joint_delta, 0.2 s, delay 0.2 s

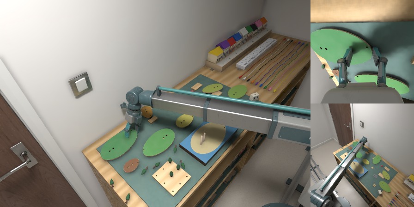R joints -22 86 215 213 15 -80 20, 872 390 861, 0 27 -96, 1 -96 -27, 55. Torso joints 659. Base. Camera 247 736 1696, 56 -47 -68, -69 -72 -7

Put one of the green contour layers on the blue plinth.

R529489493493645540439499 B500500500
